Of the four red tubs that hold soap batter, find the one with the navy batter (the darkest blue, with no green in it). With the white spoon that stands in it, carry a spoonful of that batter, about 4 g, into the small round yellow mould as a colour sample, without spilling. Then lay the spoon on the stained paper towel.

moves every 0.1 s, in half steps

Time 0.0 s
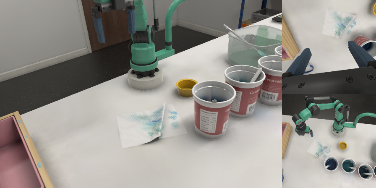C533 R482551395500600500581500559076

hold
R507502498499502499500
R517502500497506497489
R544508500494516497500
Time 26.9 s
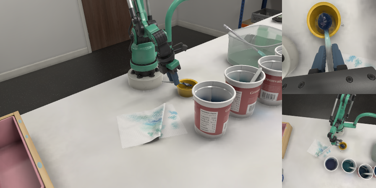C533 R521611436523596516557500418013

R509486511476500537500
R512484511476500537500
R513484512474500536500
R513486512475500535500
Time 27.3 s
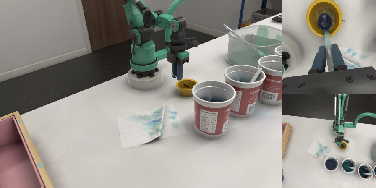C533 R523608438499600499557500418013

R515486514475500535500
R517486514474500536500
R516488512477500533500
R513492510484500526500
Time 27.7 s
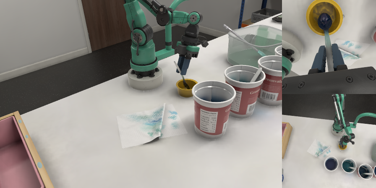C533 R526605441471593479557500418013

R509496505491500516500
hold
hold
R500500500500500500500
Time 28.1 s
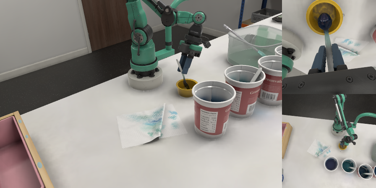C533 R527604442467592477557500418013

hold
hold
hold
hold
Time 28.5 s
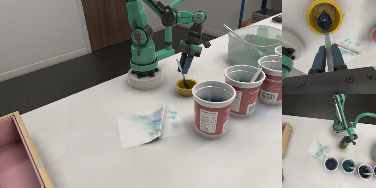C533 R527604442467591477557500418013

hold
hold
hold
hold
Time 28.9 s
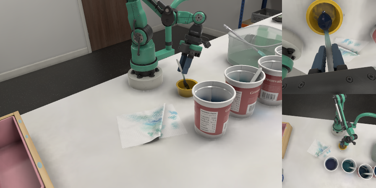C533 R527604442467591477557500418013

R500498500
R500496500
R500494500
R499492501
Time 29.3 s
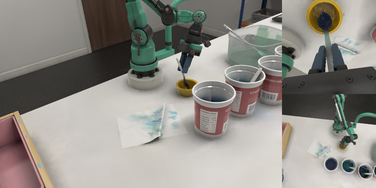C533 R527603442467591477557500418013

R499492501
R500490500
R499488499501500499500
R499488499
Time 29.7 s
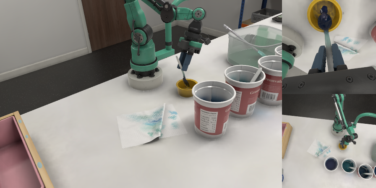C533 R527601442468592477557500418013

R499488499
R499486499
R500486500
R499488499501500499500
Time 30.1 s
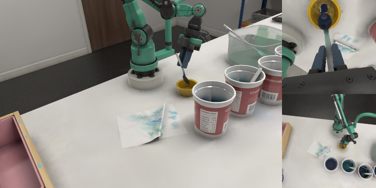C533 R527598442468592477557500418013

R499490499
R499490499
R500492500
R500494500
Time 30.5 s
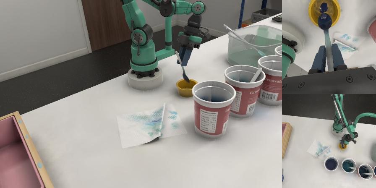C533 R527596441468592478557500418013

R500496500
hold
hold
hold
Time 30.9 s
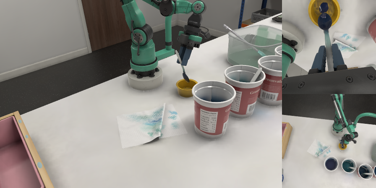C533 R527596441468592478557500418013

hold
hold
hold
R500498500
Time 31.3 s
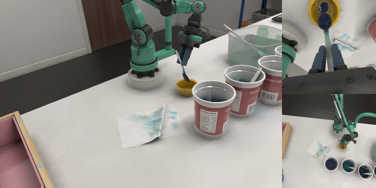C533 R527596441468592478557500418013

R500496500
R499490499501500499500
R499482499
R500470494
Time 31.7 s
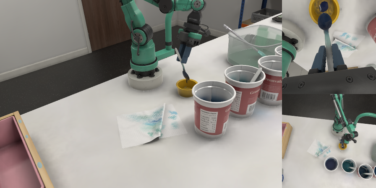C533 R526594441469593479557500418013

R502460486
R506450473500502500500
R509444462
R513438446500502500500
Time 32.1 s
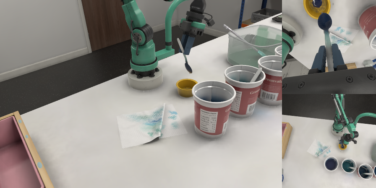C533 R528582435469593479556501417013

R515436432
R516442422499502499500
R519448413499504499500
R521456405
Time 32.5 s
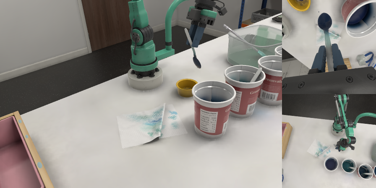C533 R532570417469593480554500416013

R524466402499502501500
R524480402499504501500
R523496403
R519526416499502499500
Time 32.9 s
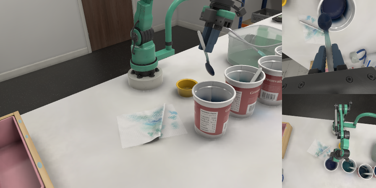C533 R537567396468593481552501415013

R514554442500502497500
R512580470
R507594490503500497500
R504588501
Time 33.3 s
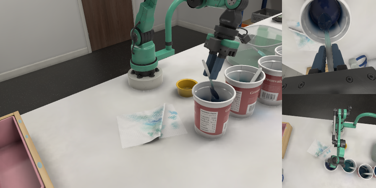C533 R538584391469593482552500414013

R501576501501500496500
R500564503
R501560501
R501556501501500499500
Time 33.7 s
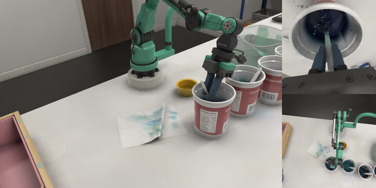C533 R539598391471594482552500414013

R501550501503500497500
R501538501
R500520500503500494500
R496492496514500477500
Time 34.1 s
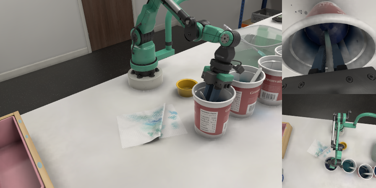C533 R539605391473595484552500414013

R488462492528500455500
R477430486542500432500
R468416481550500415500
R467438480557500402500
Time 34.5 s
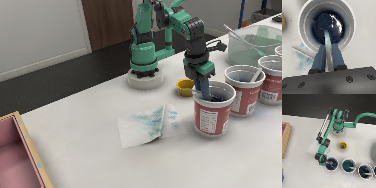C533 R534590388528595517552501414013

R474468484555500407500
R484486491535500440500
R493492496
R499496499
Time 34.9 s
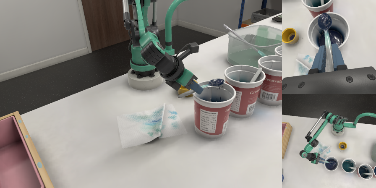C533 R530587386559573535552500414013

hold
R500500500
hold
hold
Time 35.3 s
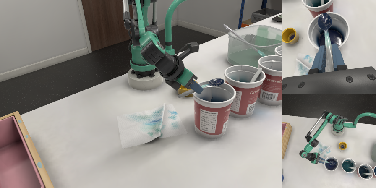C533 R530587386558573535552500414013

hold
hold
hold
hold
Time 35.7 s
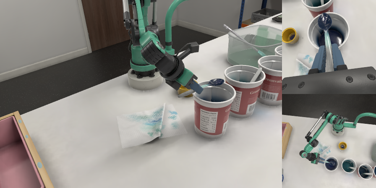C533 R530587386558573535552500414013

hold
hold
hold
hold
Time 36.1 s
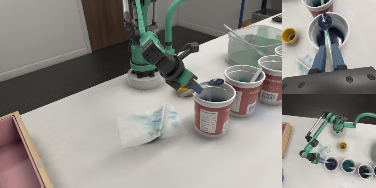C533 R530587386558573535552500414013

hold
hold
hold
hold
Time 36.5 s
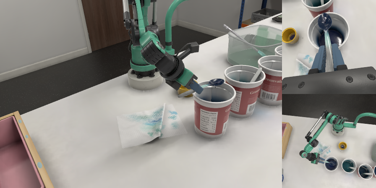C533 R530587386558573535552500414013

hold
hold
hold
hold
